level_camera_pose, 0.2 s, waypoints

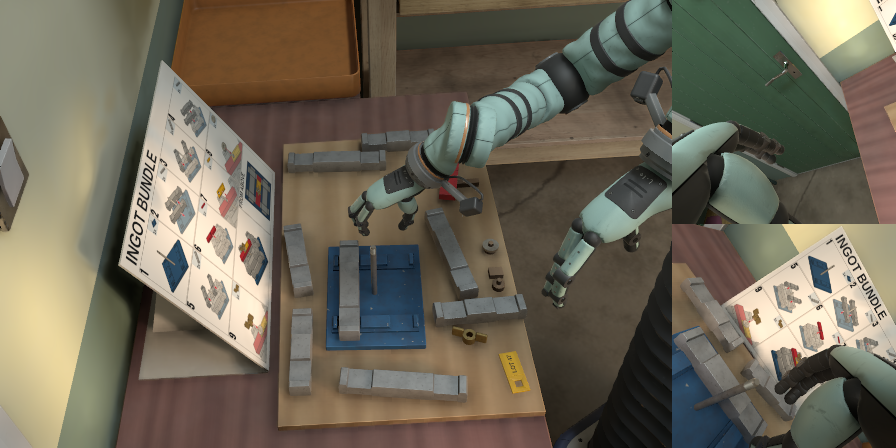R 25 814 738, -6 99 14, -99 -5 -9, 42, tips 12 12 104, 18 66 105, 4 67 105. L 209 559 447, 0 100 0, 84 0 54, 81, tips 13 10 103, 18 -89 104, 3 -90 105. Base. Camera 962, -4 74 67, 100 5 0
R506703435494599514401495491042t500500500i500500500m500500500 L552640362500600500584500554081t500500500i500500500m500500500 B500500500

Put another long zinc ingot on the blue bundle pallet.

R513707438495600499401495487042i500501500
